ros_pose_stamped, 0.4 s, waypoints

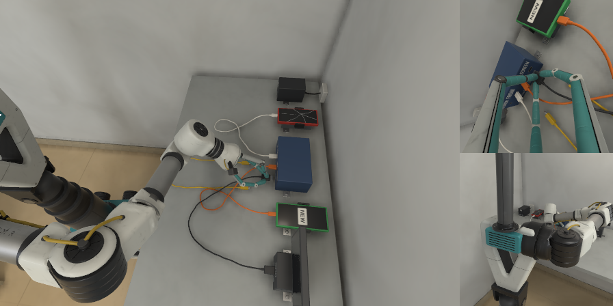R 787 -12 52, 73 -10 -68, -67 10 -74, 10, tips 0 -3 198, 14 7 199, -15 7 198. Base. Camera 684 -376 781, -2 54 -84, 100 -2 -3
pose: {position: {x: 0.7870, y: -0.0119, z: 0.0524}, orientation: {x: -0.600, y: 0.692, z: -0.304, w: 0.263}}
gripper: {position: 0.0105}
thumb: {thumb_x: 0.0000, thumb_y: -0.0030, thumb_z: 0.1979}
index: {index_x: 0.0138, index_y: 0.0070, index_z: 0.1988}
middle: {middle_x: -0.0148, middle_y: 0.0072, middle_z: 0.1984}
base: {forward: 0.0000, left: 0.0000, turn_left: 0.000}

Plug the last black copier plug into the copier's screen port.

pose: {position: {x: 0.7923, y: -0.0141, z: 0.0540}, orientation: {x: -0.597, y: 0.694, z: -0.304, w: 0.262}}
gripper: {position: 0.0000}
thumb: {thumb_x: 0.0000, thumb_y: -0.0015, thumb_z: 0.1975}
index: {index_x: -0.0030, index_y: 0.0041, index_z: 0.1928}
middle: {middle_x: 0.0013, middle_y: 0.0035, middle_z: 0.1927}
base: {forward: 0.0000, left: 0.0001, turn_left: 0.000}
